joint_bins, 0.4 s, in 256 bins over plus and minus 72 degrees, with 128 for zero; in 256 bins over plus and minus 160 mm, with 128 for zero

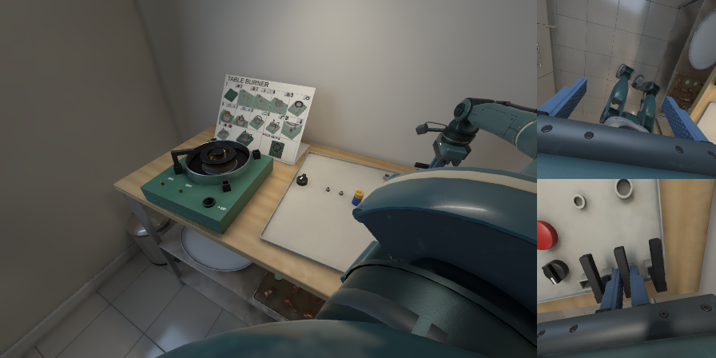R joints 81 107 -96 52 101 -80 -80, 135 -788 928, 1 0 -100, 41 -91 0, 11. L joints 155 57 -116 116 -47 104 -104, 309 251 1210, 0 0 -100, 34 -94 0, 110. Torso joints 397. Base. Head -41 40. Camera 94 -56 1334, 58 -50 -64, -65 -76 0

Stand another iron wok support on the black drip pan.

123 131 152 130 117 112 130 1 128 128 128 128 128 128 128 255 128 128 128 128 128 128
